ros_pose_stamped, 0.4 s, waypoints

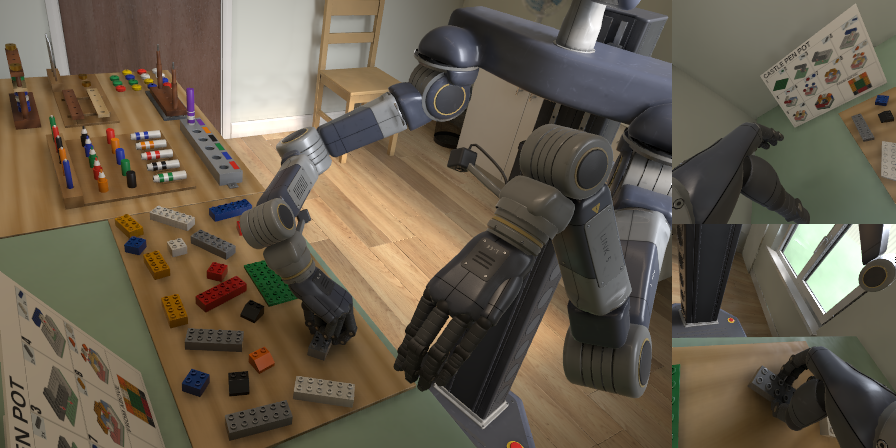R 457 -73 32, 0 -1 -100, -53 85 -1, 26, tips 15 28 123, 23 69 125, 6 69 125, -10 40 63, -21 39 57. L 547 188 287, 0 0 -100, -100 0 0, 96, tips 15 12 123, 21 -106 124, 4 -106 125, -13 -107 122, -28 -104 102. Base. Camera 962 393 718, -61 -57 -55, -74 66 12
right_pose: {position: {x: 0.4571, y: -0.0728, z: 0.0323}, orientation: {x: 0.277, y: -0.961, z: 0.003, w: 0.001}}
right_gripper: {position: 0.0257}
right_thumb: {thumb_x: 0.0155, thumb_y: 0.0281, thumb_z: 0.1234}
right_index: {index_x: 0.0230, index_y: 0.0689, index_z: 0.1249}
right_middle: {middle_x: 0.0059, middle_y: 0.0685, middle_z: 0.1246}
right_ring: {ring_x: -0.0100, ring_y: 0.0401, ring_z: 0.0633}
right_little: {little_x: -0.0209, little_y: 0.0394, little_z: 0.0569}
left_pose: {position: {x: 0.5473, y: 0.1877, z: 0.2873}, orientation: {x: 0.707, y: -0.707, z: -0.001, w: 0.001}}
left_gripper: {position: 0.0960}
left_thumb: {thumb_x: 0.0150, thumb_y: 0.0120, thumb_z: 0.1231}
left_index: {index_x: 0.0211, index_y: -0.1057, index_z: 0.1242}
left_middle: {middle_x: 0.0040, middle_y: -0.1062, middle_z: 0.1253}
left_ring: {ring_x: -0.0126, ring_y: -0.1069, ring_z: 0.1215}
left_little: {little_x: -0.0282, little_y: -0.1044, little_z: 0.1022}
base: {forward: 0.0000, left: 0.0000, turn_left: 0.000}

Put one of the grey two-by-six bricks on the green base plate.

right_pose: {position: {x: 0.4325, y: -0.1449, z: 0.0623}, orientation: {x: 0.057, y: -0.998, z: 0.003, w: -0.002}}
right_gripper: {position: 0.0112}
right_thumb: {thumb_x: 0.0184, thumb_y: 0.0580, thumb_z: 0.1113}
right_index: {index_x: 0.0220, index_y: 0.0509, index_z: 0.1200}
right_middle: {middle_x: 0.0059, middle_y: 0.0516, middle_z: 0.1187}
right_ring: {ring_x: -0.0099, ring_y: 0.0400, ring_z: 0.0594}
right_little: {little_x: -0.0208, little_y: 0.0395, little_z: 0.0537}
left_pose: {position: {x: 0.5471, y: 0.1873, z: 0.2874}, orientation: {x: 0.707, y: -0.707, z: -0.001, w: 0.000}}
base: {forward: -0.0002, left: -0.0003, turn_left: 0.000}
